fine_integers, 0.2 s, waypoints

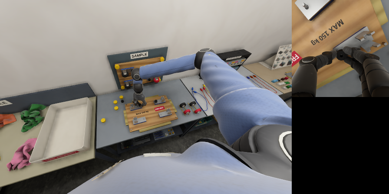R 654 -76 63, 0 0 -100, 58 82 0, 16, tips 0 -20 176, 15 16 177, -15 20 178. Camera 130 -22 865, 60 -13 -79, -22 -98 0
65362,-7616,6319,9515,29907,-59,1605,0,-2019,17634,1517,1624,17730,-1517,2048,17761

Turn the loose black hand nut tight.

65447,-7373,6306,15616,27148,5,135,0,-329,16963,1517,563,17323,-1517,883,17353
